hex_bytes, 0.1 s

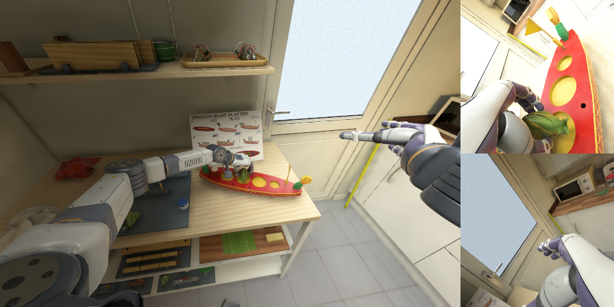R 299 186 316, -29 34 90, 95 -1 31, 96, tips 15 -12 123, 21 106 124, 4 106 125, -13 107 122, -28 104 102. L 70 588 598, 14 96 24, -94 20 -27, 38, tips 15 -18 124, 24 -74 125, 7 -68 125, -10 -42 56, -22 -42 51. Base. Head 24 38. Camera 674, 0 62 79, 100 0 0

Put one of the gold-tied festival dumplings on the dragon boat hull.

800800800800800800000800800800800800800800800800800800800800800800802803803800800800C1B800800800800800800800800800800800800800800800800800800800800
